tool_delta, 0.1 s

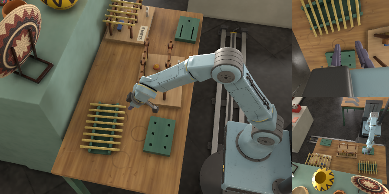R -74 1098 629, -41 91 6, 14 0 99, 34. Base. Camera 1294, 0 85 53, 100 0 0

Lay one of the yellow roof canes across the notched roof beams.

R508505500500499500500 B500500500
